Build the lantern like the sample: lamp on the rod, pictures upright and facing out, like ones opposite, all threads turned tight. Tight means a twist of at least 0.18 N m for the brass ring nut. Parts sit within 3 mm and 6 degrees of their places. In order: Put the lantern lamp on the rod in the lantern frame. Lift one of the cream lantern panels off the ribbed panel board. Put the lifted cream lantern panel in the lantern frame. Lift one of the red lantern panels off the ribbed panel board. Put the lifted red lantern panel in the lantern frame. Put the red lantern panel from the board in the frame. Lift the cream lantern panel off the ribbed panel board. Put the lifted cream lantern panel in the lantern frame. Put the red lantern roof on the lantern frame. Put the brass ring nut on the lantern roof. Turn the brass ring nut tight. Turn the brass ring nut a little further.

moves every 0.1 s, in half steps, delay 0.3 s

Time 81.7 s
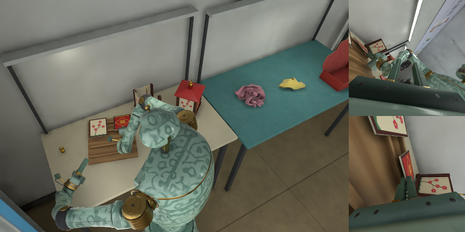C550 R431853515483539590492408539004e471781508 L395813435545461580534424444030e399784347

R501442504
R500424506
R499416507
R497414506
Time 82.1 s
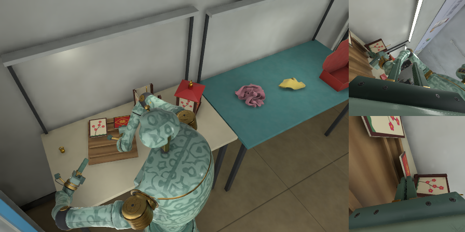C550 R430847516483541590491409540003e472776512 L395813435545461580534424444030e399784347

R500430506
R499452504
R500474503
hold
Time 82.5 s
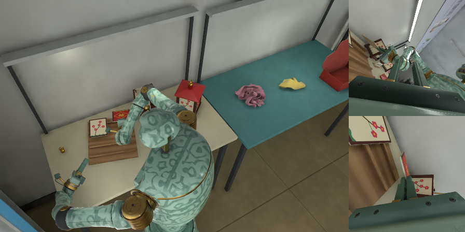C550 R430832517482541590491409540003e474767515 L395813435545461580534424444030e399784347

hold
hold
R501490501496508504500
R504476504492516511500
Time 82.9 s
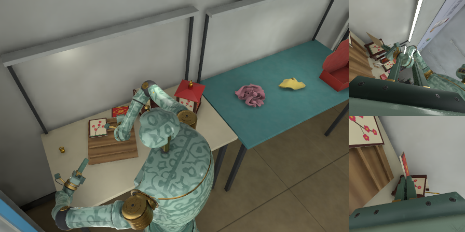C550 R430825517483540590491409540003e475762516 L395813435545461580534424444030e399784347

R507458507485528524500
R510442510479540533500
R513430513474550538500
R514426514471554541500
